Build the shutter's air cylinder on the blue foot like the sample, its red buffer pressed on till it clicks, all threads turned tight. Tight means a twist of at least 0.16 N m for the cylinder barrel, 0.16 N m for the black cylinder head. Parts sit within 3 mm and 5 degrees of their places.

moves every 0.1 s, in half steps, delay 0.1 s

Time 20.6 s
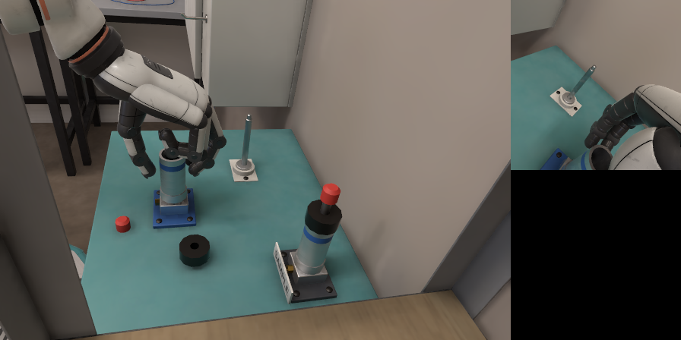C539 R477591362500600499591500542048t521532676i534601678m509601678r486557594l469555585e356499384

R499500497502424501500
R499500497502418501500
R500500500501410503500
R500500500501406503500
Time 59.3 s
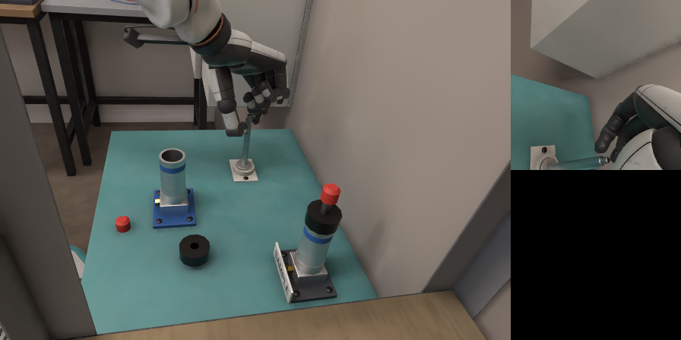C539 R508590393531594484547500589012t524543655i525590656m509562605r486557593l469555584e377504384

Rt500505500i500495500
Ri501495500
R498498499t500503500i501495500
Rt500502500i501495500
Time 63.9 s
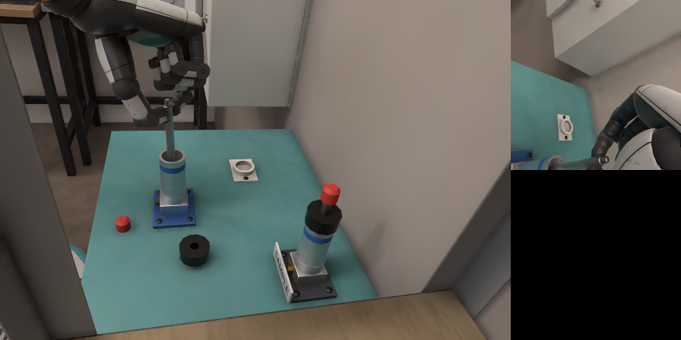C539 R479572361534594489547494588000t524551654i526579656m509564589r485560579l469559572e355499383

R498540499
R497532501
R498516499
hold
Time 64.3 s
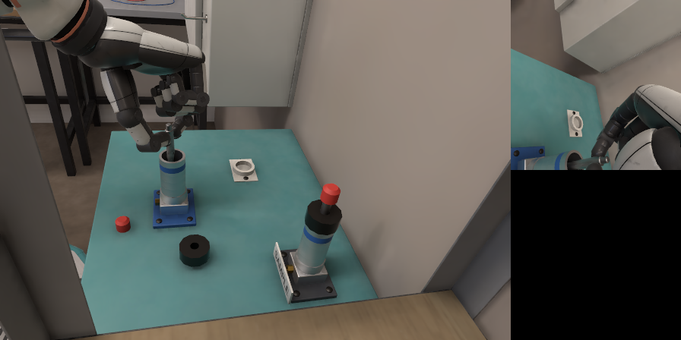C539 R479581361534593489547494588000t524551654i526579656m509564589r485560579l469559572e356499383

hold
hold
R499498502t501504499i501497499
Rt500501500i500499500
Rt500499500i500501500
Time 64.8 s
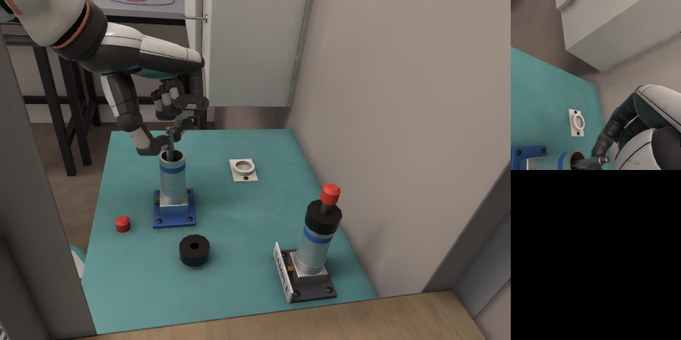C539 R479582361534593489547494588000t524551654i526579657m509564589r485560579l469559572e356499383

Rt500498499i500501499
R498500499t500498499i500502499
R498496499t500497500i499503500
R498480499t500492500i498510500m500498506r500500504l501498504
R498462499t499487501i498514500m500499508r500498505l500498504
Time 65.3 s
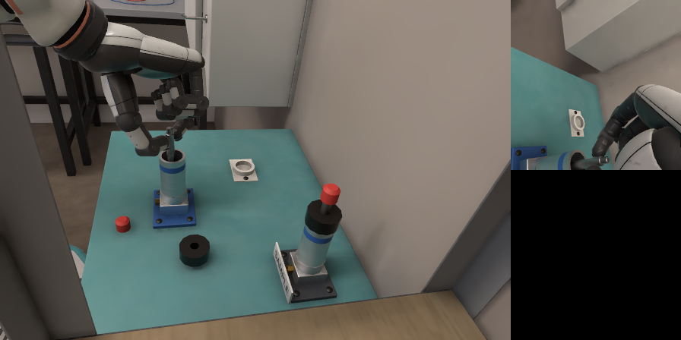C539 R479581361534593489547494588004t524548654i526582657m509564589r485560579l469559572e356499383

R497460501i498513499m500499508r500498510l501497508
R500466500t500494501i499507500m499500509l500499505
R500480500t500499500m499500508l501500504
Rm500500506r500500503l501500502
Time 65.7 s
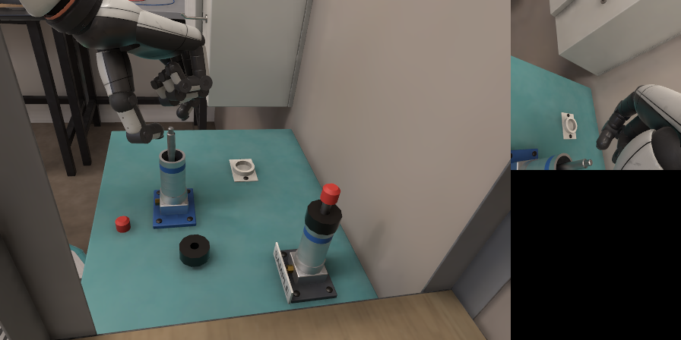C539 R479574361534593489547494588023t523536655i524597656m509562599r486558589l469556580e355499383

Rm500500503r500500503l501500502
R497500501l500500502
Rl500500502
Rt500497505i500504506m500500506
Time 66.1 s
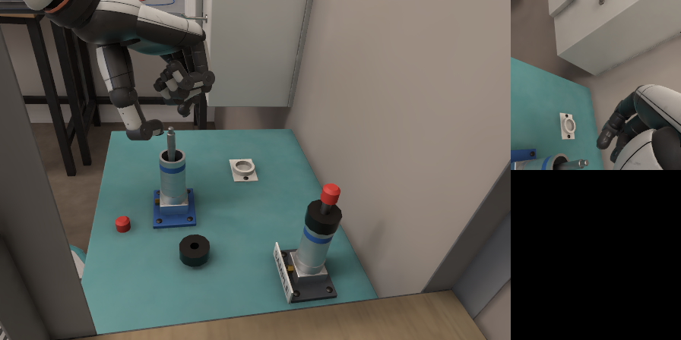C539 R479573361534593489547494588023t524536655i524597657m509562605r486558592l469556582e355499383

Rt500483517i499520518m499502527r500499501
Rt500469522i502538521m497530559
Rt500460515i509542512m500576563
Rt499467504i510528502m501574542l501499501
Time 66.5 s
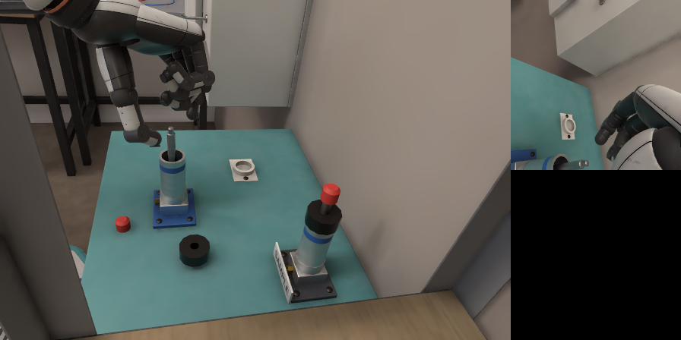C539 R479573361534593489547494588052t524519672i523620675m507565637r486557593l469556584e355499383

Rt498481499i508511499m503550512
Rt498491498i503503499m502523500
hold
Rm500507500
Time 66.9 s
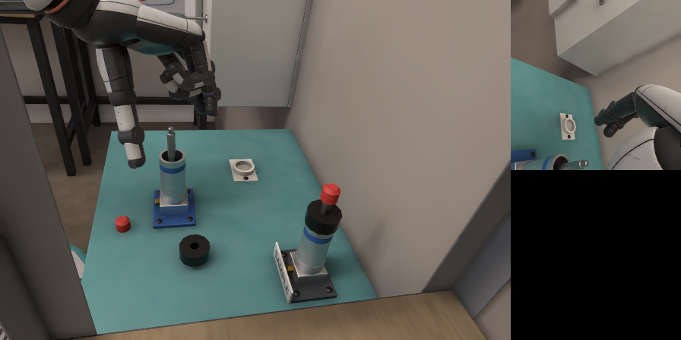C539 R479573361534593489547494588136t522486676i533647677m509642678r486557594l470555585e355499383

R499498497t500503501i500495501m500496500
R501494483500502500500t500509501i500489501m500489500
R503492462503506499500t500511501i500485501m500488500
R507498438505514498500t500512500i500488500m500488500
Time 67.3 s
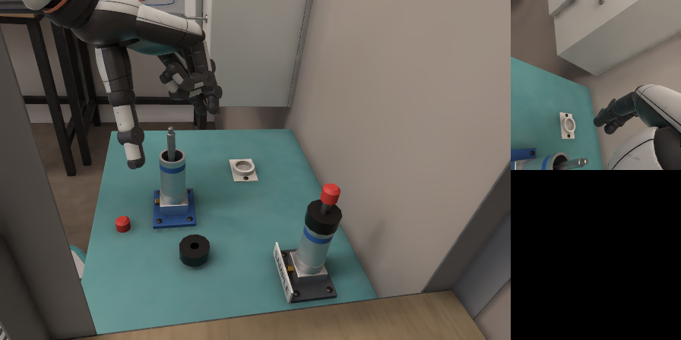C539 R479573360534593488547494588133t521488676i533642678m509643678r486557594l470555585e355499383

R510510422509524500500t500511500i500489500m500488500
R513540425509528500500t500512500i500489500m500488500
R514568438510530498500t500513500i500488500m500488500
R512580462508528497500t500512500i500489500m500488500
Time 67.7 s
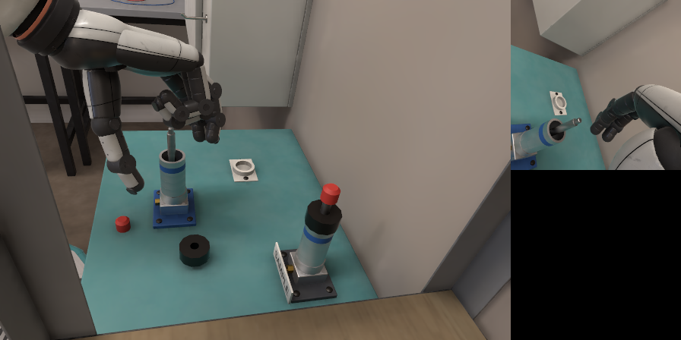C539 R482578343532594489562488577098t521506677i533624678m509626678r486557594l470555585e361500377

R510578478503522497500t500511500i500488500m500488500
R508558492501510498500t500510500i500488500m500488500
R505542498499504497500t500510500i500495500m500495500
R504518500t500508500i500496500m500495500
